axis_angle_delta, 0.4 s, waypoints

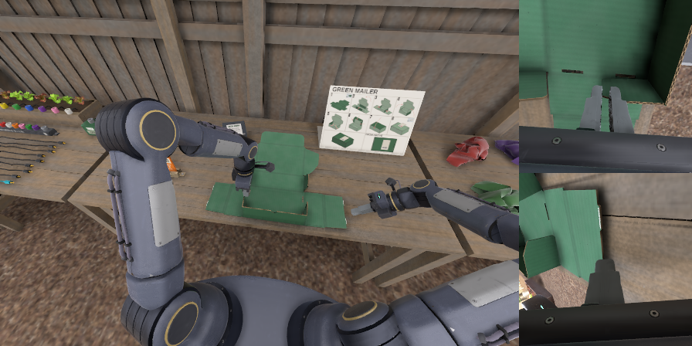R 456 -302 37, 0 71 -70, 0 -70 -71, 0. L 464 119 76, -4 0 -100, -100 0 4, 8. Base. Head 8 50. Camera 47 9 700, 64 9 -77, 14 -99 0

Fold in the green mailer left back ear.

right position: 0.1 0.2 -1.2; rotation: -0.93 -0.35 0.05 0.4
left position: 0.1 0.0 -0.9; rotation: -0.37 -0.92 0.10 0.7; gripper: 0.9
base: 0.0 0.0 0.0
head: -0.1 0.0
